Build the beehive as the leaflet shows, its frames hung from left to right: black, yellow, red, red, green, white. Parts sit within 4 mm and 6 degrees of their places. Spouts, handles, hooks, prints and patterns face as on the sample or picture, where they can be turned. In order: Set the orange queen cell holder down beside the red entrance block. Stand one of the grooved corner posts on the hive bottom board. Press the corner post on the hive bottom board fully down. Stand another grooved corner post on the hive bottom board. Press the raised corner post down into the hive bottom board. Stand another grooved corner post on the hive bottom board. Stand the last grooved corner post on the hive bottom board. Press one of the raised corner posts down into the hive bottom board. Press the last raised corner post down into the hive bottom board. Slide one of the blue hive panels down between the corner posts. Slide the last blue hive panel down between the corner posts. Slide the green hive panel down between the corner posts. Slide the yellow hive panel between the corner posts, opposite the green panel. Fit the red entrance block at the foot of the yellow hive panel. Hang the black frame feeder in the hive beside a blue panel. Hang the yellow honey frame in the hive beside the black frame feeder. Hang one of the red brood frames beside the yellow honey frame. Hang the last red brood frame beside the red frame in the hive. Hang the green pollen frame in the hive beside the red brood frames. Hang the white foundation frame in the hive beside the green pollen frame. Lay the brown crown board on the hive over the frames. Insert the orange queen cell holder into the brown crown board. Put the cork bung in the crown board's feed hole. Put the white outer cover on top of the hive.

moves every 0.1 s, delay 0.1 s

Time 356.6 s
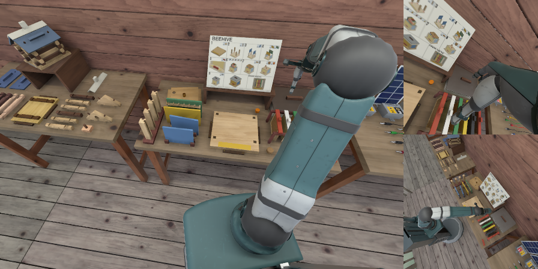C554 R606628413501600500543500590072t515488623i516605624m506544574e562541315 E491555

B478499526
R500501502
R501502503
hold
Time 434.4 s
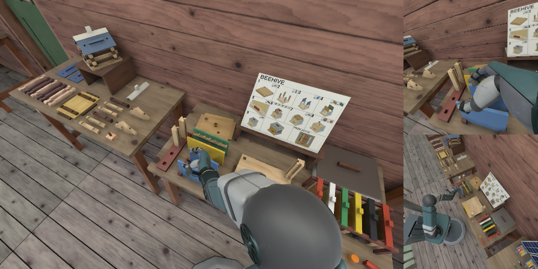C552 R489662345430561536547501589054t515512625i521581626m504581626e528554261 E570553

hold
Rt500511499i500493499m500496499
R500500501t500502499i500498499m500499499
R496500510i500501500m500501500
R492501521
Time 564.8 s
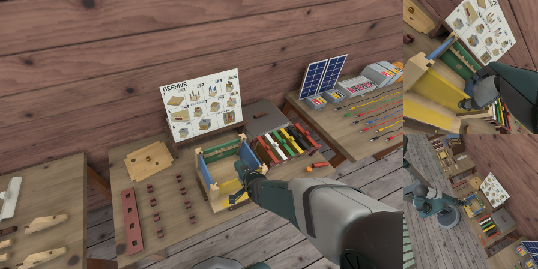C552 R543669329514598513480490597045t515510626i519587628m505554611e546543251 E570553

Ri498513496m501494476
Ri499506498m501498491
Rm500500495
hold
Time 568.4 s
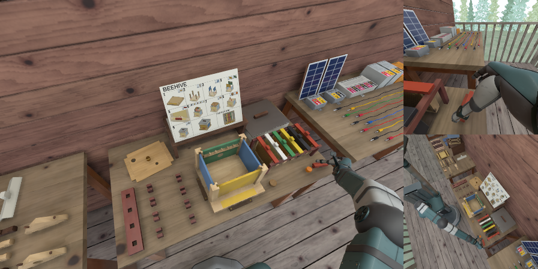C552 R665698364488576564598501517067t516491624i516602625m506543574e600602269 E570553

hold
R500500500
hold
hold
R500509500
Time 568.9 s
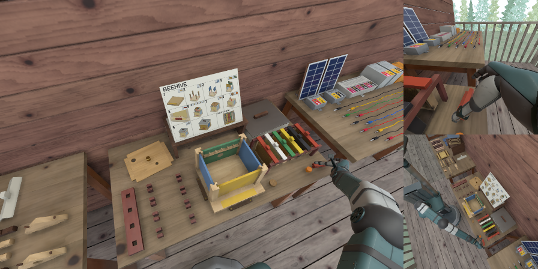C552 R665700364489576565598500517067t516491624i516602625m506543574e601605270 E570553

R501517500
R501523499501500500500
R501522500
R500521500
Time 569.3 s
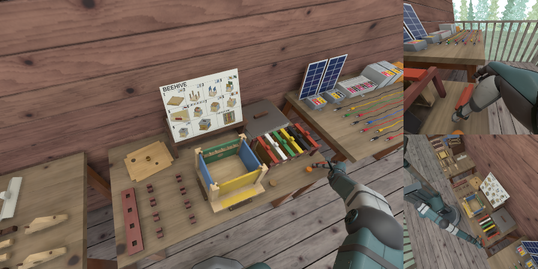C552 R665707364489575565599500517067t516491624i516602625m506543574e601611270 E570553

R500517500500500500500
R500510499
hold
hold
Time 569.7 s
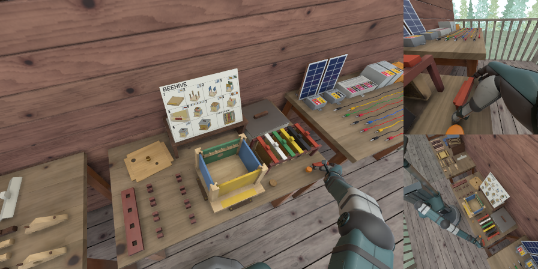C552 R665713364489575565599500517067t516491624i516602625m506543574e601618270 E570553

hold
Rt499508501i499493501
R500499499t500514501i500485501
hold
Rt500504500i500498500
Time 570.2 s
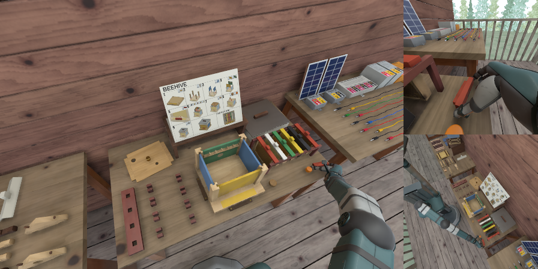C552 R665713363489575565599500517055t515499625i515594625m506543574e601618270 E570553

Rt500503501i500497501m500500499
Rt500508502i500491502m500500497
Rt500512502i500486502
Rm500500497
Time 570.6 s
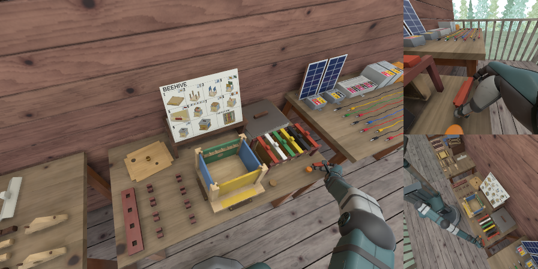C552 R665713363489575565599500517055t515499625i515593626m506544572e601618270 E570553

Rm500500497
Rm500500497
Rt504512501
Rt506512501
Rt507511501
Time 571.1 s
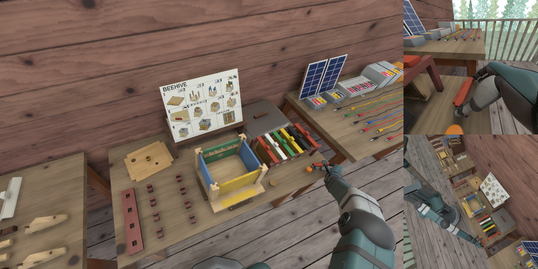C552 R665713363489575565599500517054t517499625i515593626m506544568e601618270 E570553

Rt503511501
Rt498511501i501488501
Rt494511501
hold
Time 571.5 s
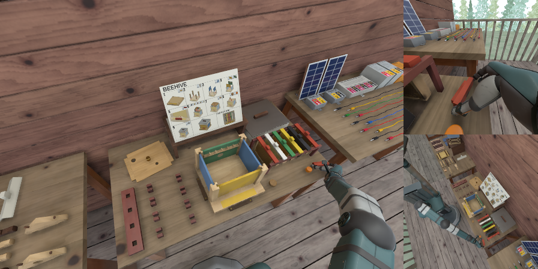C552 R665713363489575565599500517054t520499625i515593626m506544568e601618270 E570553

hold
hold
hold
R500491500
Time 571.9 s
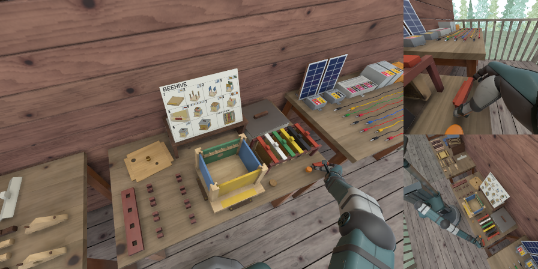C552 R665713363489575565599500517054t516499625i515593626m506544568e601618270 E570553

R499481499
R495470496499499500500
R488467491
R474474484498498500500
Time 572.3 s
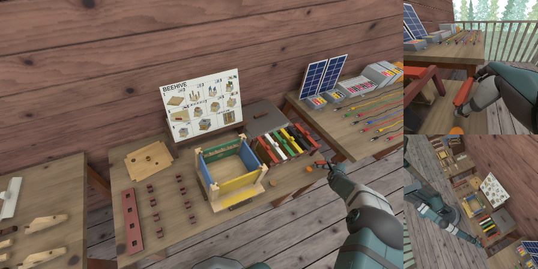C552 R664704362489576564598500518054t516499625i515593626m506544568e601610270 E570553

R462487476498497500500
R455496472498496499500
R454500472498495499500
R455501473497495500500
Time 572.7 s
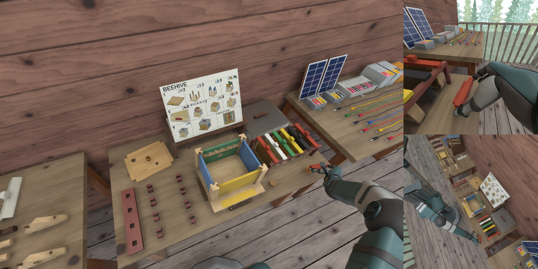C552 R648699352487577562598499522054t516499625i515593626m506544568e597591269 E570553

R457501475497496500500
R466502480498497500500
R477503487499497500500
R488502495
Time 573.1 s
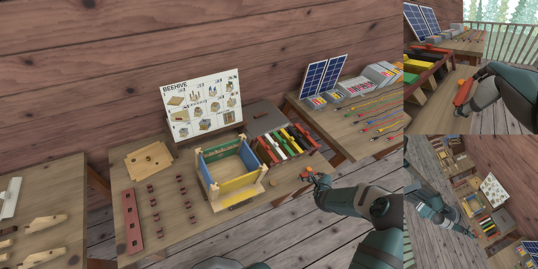C552 R633699342484579559596499527054t516499625i515593626m506544568e593582268 E570553

hold
hold
hold
B499500500
B494500499
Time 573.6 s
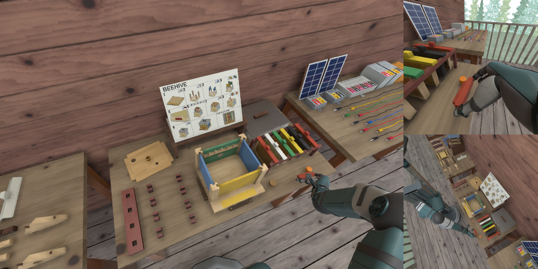C552 R631700341483579559596499528054t516499625i515593626m506544568e592581268 E570553

B483500498
R499499499 B470500496
R498498499500500500500 B458500496
B449500495
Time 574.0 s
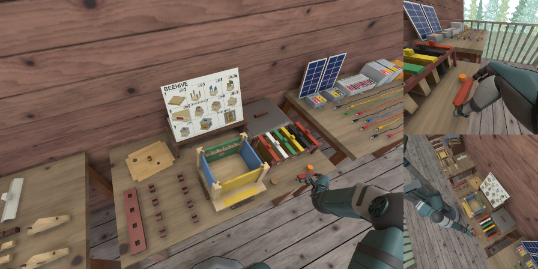C552 R631700341483579559596500528054t516499625i515593626m506544568e591581268 E570553

B441500493
B436500492
B433500490
R500500499 B432500489
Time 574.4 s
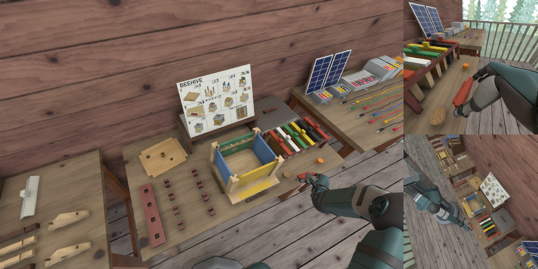C552 R631700341483579559596500528054t516499625i515593626m506544568e592581268 E570553

B435500489
B440500490
B446500490
B454500491
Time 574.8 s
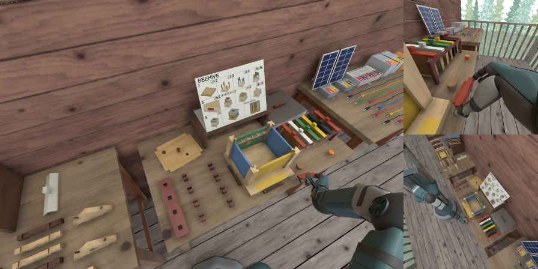C552 R631700341483579559596500528054t516499625i515593626m506544568e592581268 E570553

B465500494
B478500496
B490500498
hold
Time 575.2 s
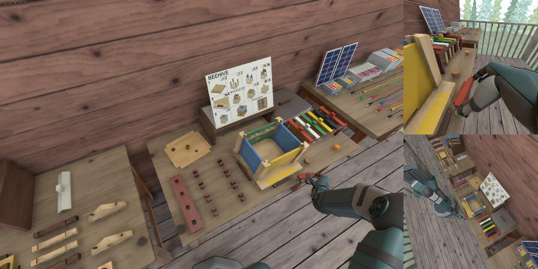C552 R632699341483579559596500528054t516499625i515593626m506544568e593581269 E570553

hold
hold
hold
R493494502500499500500
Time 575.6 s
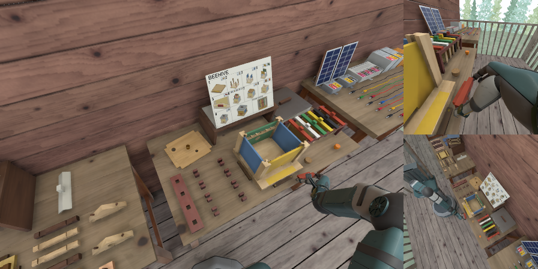C552 R631700341483579559596500528054t516499625i515593626m506544568e592581268 E570553

R484490505500497500500
R468492509500494499500
R455497513500491499500
R450503515500490499500
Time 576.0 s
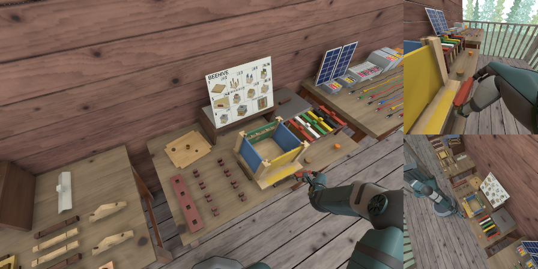C552 R624697343481579558595499532054t516499625i515593626m506544568e588578269 E570553

R452507514500491500500
R469514509500494500500
R486518504
R497513501
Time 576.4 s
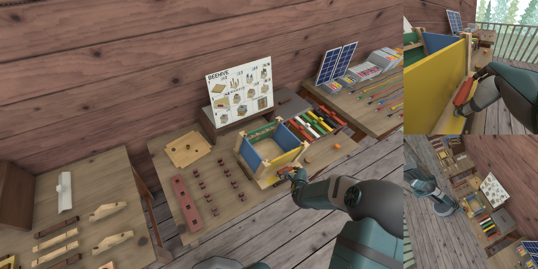C552 R607700348475580555590498543054t516499625i515593626m506544568e581579274 E570553

R499505501
hold
hold
hold
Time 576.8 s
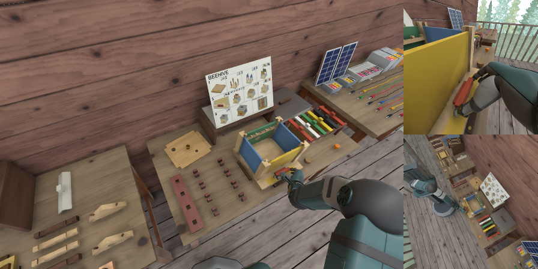C552 R606703348474579555590499544054t516499625i515593626m506544568e581582275 E570553

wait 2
R498503503501500500500
R496505506
R496505507502500501500
R496502508502500501500
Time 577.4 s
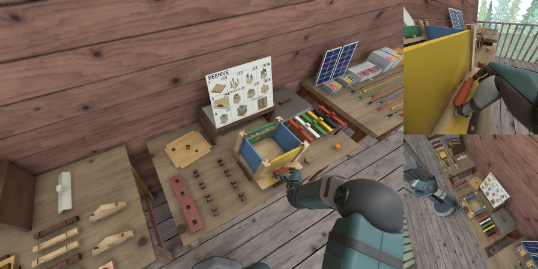C552 R605705350474579556590498544054t516499625i515593626m506544568e581583276 E570553

R496501507502500501500
R497501507
R497500506502500501500
R497500506
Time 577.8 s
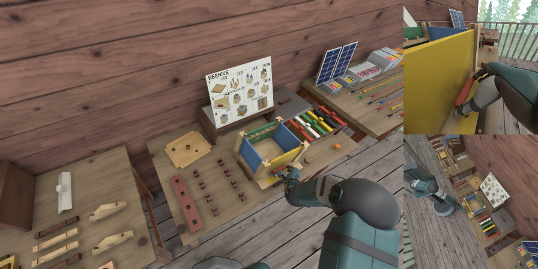C552 R603705353473577558590499544054t516499625i515593626m506544568e580585277 E570553

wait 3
Rt501505501i500494501
Rt501500500i500499500
Rt500498500i500502500
Rt500497500i500503500
hold
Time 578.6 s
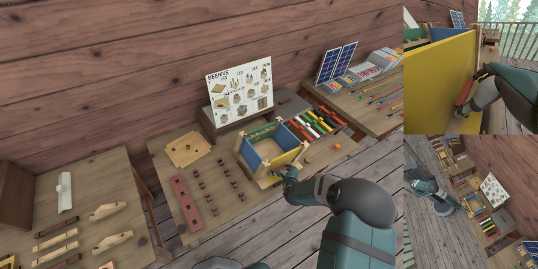C552 R603705354472576559590499544057t516497625i515594626m506544568e579586278 E570553

Ri500503500m500500502
Rt500499500i500503500m500500503
Rm500500503
R500495500t500499500m500500502
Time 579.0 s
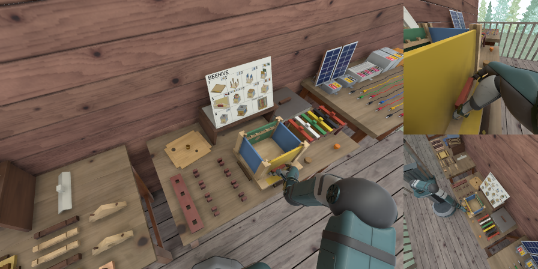C552 R603705354472576559590499544062t515494625i515599626m506543570e579586278 E570553

R500487500i500502500
R499480498m500500501
R498478495499499498500m500500501
R493479486497496496500t500499500m500500502
